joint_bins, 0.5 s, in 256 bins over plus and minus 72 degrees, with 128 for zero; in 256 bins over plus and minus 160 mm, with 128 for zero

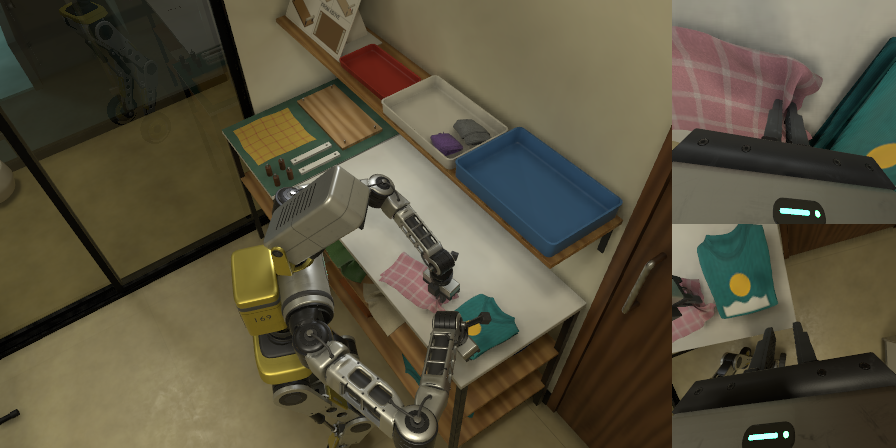R joints 93 59 -101 122 72 -68 -134, 434 -200 942, 32 12 -94, 34 -94 0, 26. L joints 71 19 -100 81 -109 73 99, 457 70 774, 4 4 -100, 52 -85 -1, 7. Torso joints 421. Base. Camera 103 -870 2331, 4 65 -76, 98 -18 -11

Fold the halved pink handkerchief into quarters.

128 128 128 128 128 128 128 59 128 128 128 128 128 128 128 9 128 128 128 128
